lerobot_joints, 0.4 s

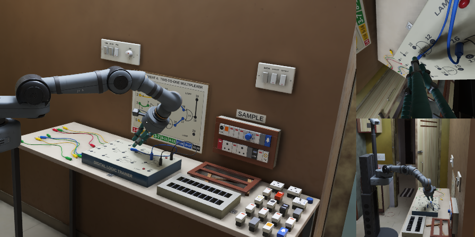R joints 46 -10 75 45 7 97 -66, 621 -226 96, 14 63 -77, -17 -75 -64, 22. Torso joints 772. Base. Camera -688 -1132 682, 84 46 -28, 49 -87 7
{"j1.pos": 45.7, "j2.pos": -9.5, "j3.pos": 75.4, "j4.pos": 44.5, "j5.pos": 7.4, "j6.pos": 96.7, "j7.pos": -65.8, "grip.pos": 17, "t1.pos": 772.4, "forward.pos": 0.0, "left.pos": 0.0, "turn_left.pos": 0.0}

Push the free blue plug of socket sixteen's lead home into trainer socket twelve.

{"j1.pos": 44.7, "j2.pos": -9.4, "j3.pos": 78.2, "j4.pos": 43.4, "j5.pos": 8.0, "j6.pos": 95.2, "j7.pos": -66.4, "grip.pos": 17, "t1.pos": 772.4, "forward.pos": 0.0, "left.pos": 0.0, "turn_left.pos": 0.0}
